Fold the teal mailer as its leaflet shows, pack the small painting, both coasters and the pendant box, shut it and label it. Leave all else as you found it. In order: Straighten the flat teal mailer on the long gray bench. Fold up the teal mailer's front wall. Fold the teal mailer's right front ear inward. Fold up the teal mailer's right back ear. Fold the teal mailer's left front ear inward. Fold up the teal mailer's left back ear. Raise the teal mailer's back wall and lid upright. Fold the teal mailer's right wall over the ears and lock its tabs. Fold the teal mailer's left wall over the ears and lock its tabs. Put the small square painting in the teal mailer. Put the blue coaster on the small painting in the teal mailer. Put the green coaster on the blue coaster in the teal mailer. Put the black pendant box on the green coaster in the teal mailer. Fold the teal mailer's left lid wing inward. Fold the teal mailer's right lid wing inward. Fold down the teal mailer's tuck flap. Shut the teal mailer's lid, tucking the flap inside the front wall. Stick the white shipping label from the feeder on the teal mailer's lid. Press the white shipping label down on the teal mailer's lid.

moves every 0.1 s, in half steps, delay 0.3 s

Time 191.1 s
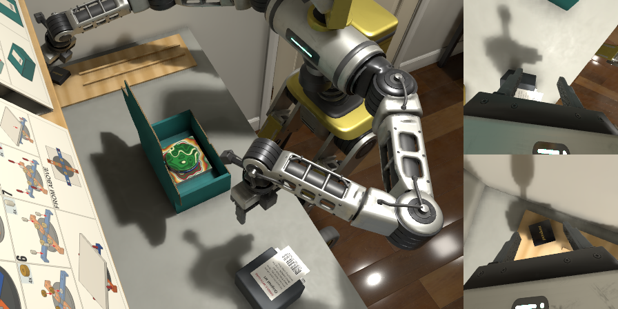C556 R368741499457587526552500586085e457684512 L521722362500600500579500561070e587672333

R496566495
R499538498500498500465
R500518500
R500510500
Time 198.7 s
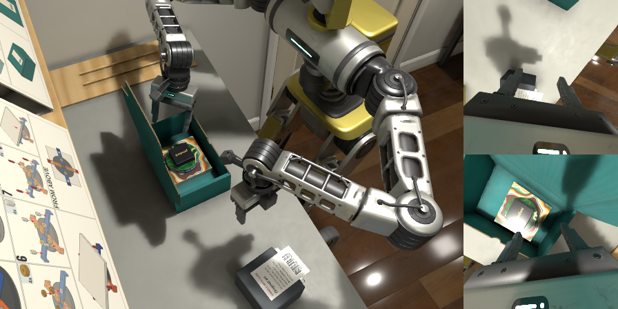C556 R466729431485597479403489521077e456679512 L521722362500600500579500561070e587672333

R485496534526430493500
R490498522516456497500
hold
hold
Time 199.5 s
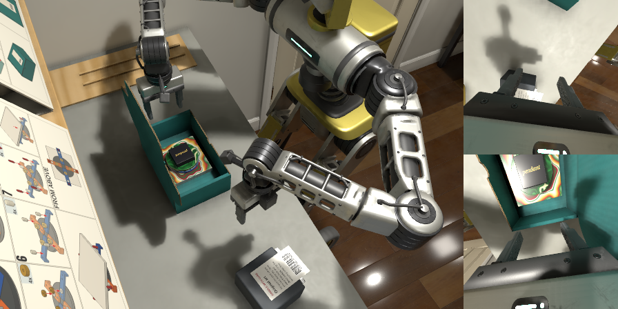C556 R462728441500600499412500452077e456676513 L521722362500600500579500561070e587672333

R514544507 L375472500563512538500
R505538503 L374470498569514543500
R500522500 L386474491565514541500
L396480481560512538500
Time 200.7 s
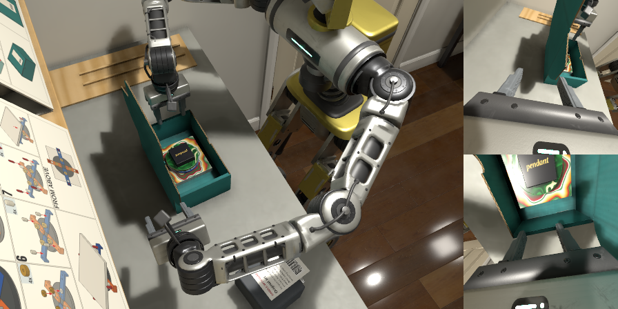C556 R465737442500600500412500452060e457679514 L470712355463550578590500543070e557687344

L517500522
L528502520
L531502526
L529500533
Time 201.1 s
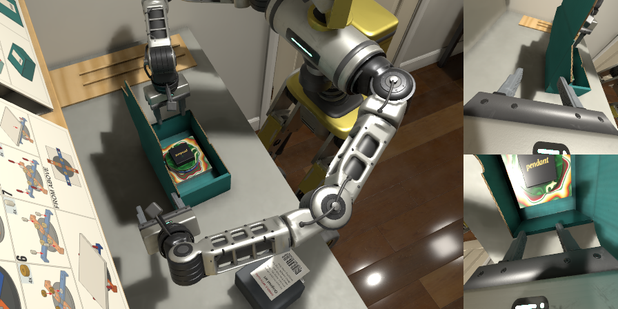C556 R465737442500600500412500452060e457679514 L467712362462547580590500543070e553687346

L524498540
L515500548
L506500553
L496502554e504502499
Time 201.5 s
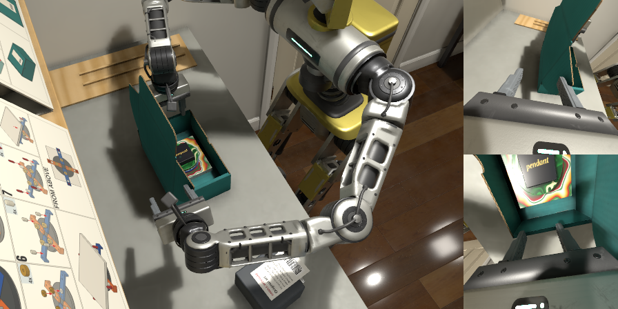C556 R465737442500600501412500452060e457679514 L474712368462547580590501543070e563691341

L485502553502500499496
L468500554
L459500554500500500475
L466498537
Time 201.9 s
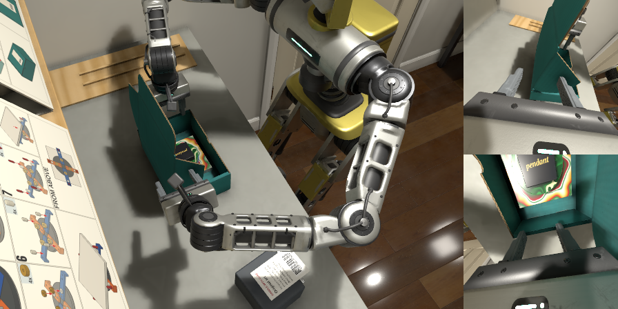C556 R465737443500600501412500452060e457679514 L475712378462547580590500543070e567692340

L479498518500498500460
L488498505500498500460
L493498501500500500460
L494498500500500500490
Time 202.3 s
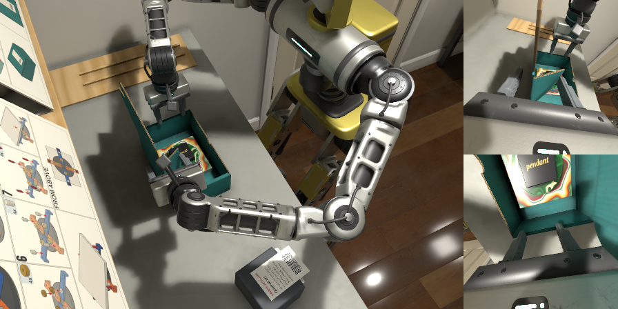C556 R465737442500600500412500452060e457679514 L468711388463547580591500542060e561693343

L496498498500500500485
hold
hold
hold
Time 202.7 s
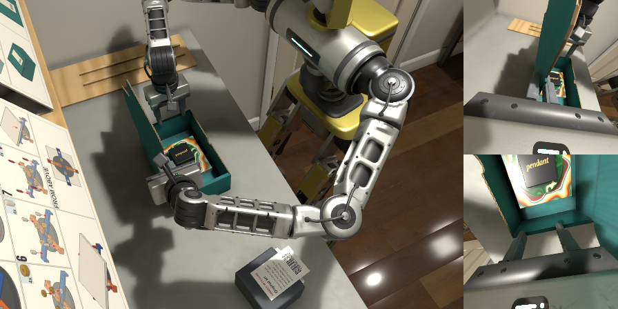C556 R465737442500600500412500452060e457679514 L467711388462547580590500543020e559693344

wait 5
L496502498
hold
hold
R496504501497500497510
R479474510482500489500
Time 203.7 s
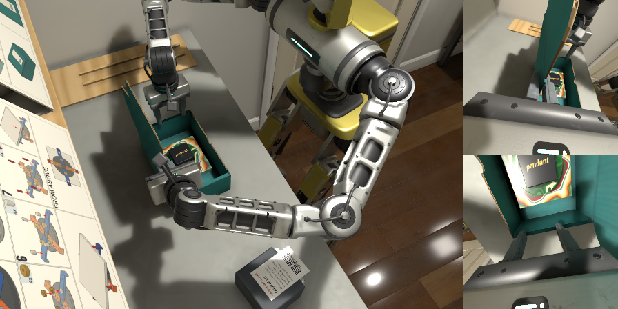C556 R465737442500600500412500452060e457679514 L467711388462547580590500543008e559692344

R457440521464498481500
R441428533452498473500
R431434539446498468500
R421440537441498466500 L500502500
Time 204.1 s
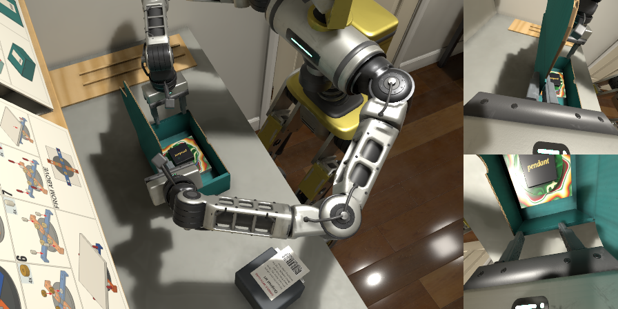C556 R463735443504600495412501452070e458679518 L466711388462547580590500543008e559693344

R416442528440496467500
R412456497443496468500
R412472463447496469500e471526446
R417486445458498476500e462528419
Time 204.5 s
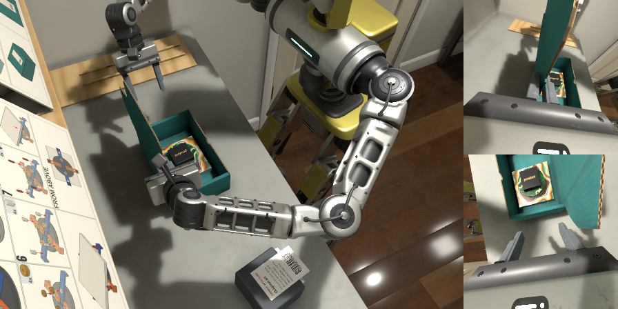C556 R449720451526587457413502451070e467677539 L467711388462547580590500543008e559693344

R422492444470498484500e460524402
R449498444480498489500
R490500443
R523500456
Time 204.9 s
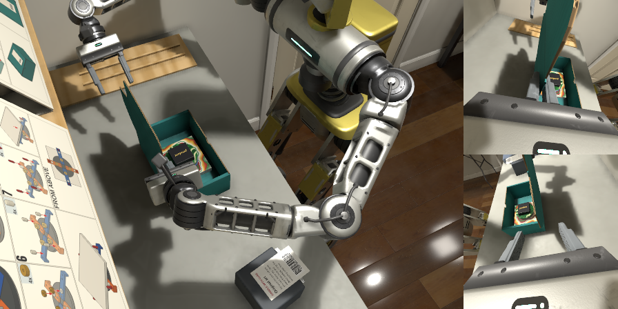C556 R429712446543556429414501449070e463681530 L467711388462547580590500543008e559692344

R532500482
R532500506
R537500515
R545500512
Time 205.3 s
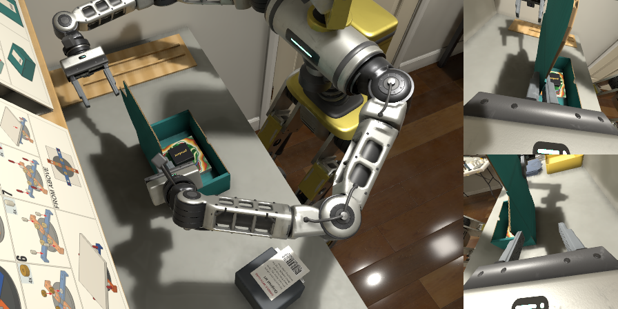C556 R425712435546547425415500448070e459684518 L467711388462547580590500543008e559693344

R548502503
R547502493
R548502485
R544500475e505494512
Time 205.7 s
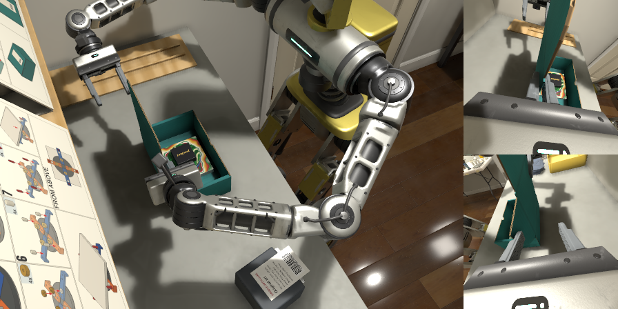C556 R433712438546548425415500448069e462684527 L467711388463547580591500542008e559693344

R539500466e499496498
R533500455500500500496e494500487
R527500442
R521500442500500500479
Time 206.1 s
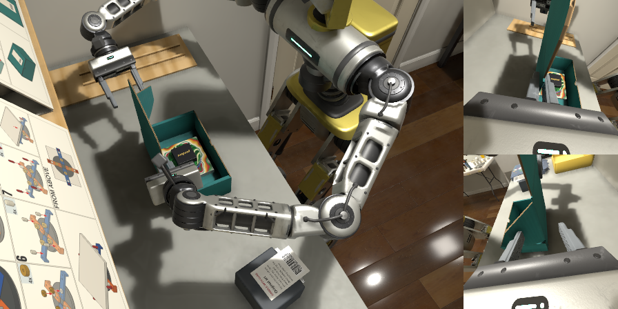C556 R443712435546548425415500448070e464684532 L467711388463547580591500542008e559693344

R511498458
R503496479500502500475
R498496491
R496496495499500498490
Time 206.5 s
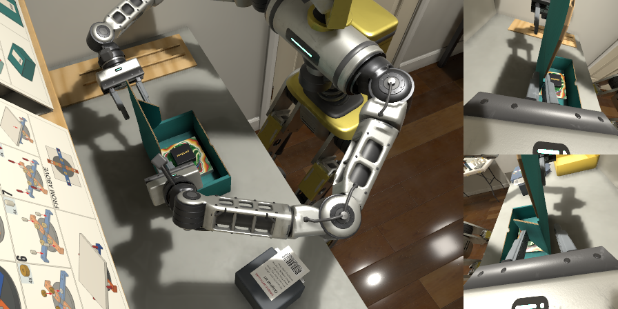C556 R449712424546548425415500447045e461685526 L466711388462547580590500543008e559693344

R497496497499500498487
R499496498
hold
hold
